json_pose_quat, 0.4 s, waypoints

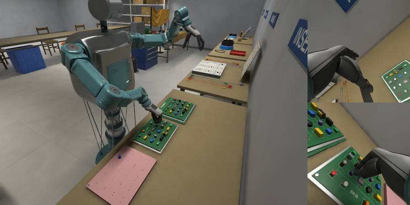R 404 -17 44, 3 0 -100, 100 9 3, 0, tips 14 40 125, 17 51 126, 6 44 71. L 471 349 449, 0 0 -100, -100 0 0, 96, tips 15 12 123, 21 -106 124, 4 -106 125. Base. Camera 754 -714 682, -40 75 -53, 88 48 1
{"right": {"position": [0.404, -0.017, 0.044], "rotation": [0.012, 0.674, 0.739, 0.013], "gripper": 0.000, "thumb": [0.014, 0.040, 0.125], "index": [0.017, 0.051, 0.126], "middle": [0.006, 0.044, 0.071]}, "left": {"position": [0.471, 0.349, 0.449], "rotation": [0.001, -0.707, 0.707, -0.001], "gripper": 0.096, "thumb": [0.015, 0.012, 0.123], "index": [0.021, -0.106, 0.124], "middle": [0.004, -0.106, 0.125]}, "base": [0.000, 0.000, 0.000]}

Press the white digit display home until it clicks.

{"right": {"position": [0.404, -0.035, 0.044], "rotation": [0.012, 0.687, 0.726, 0.013], "thumb": [0.015, 0.044, 0.124], "index": [0.018, 0.048, 0.125], "middle": [0.006, 0.043, 0.071]}, "left": {"position": [0.471, 0.349, 0.448], "rotation": [0.002, -0.707, 0.707, -0.002]}}
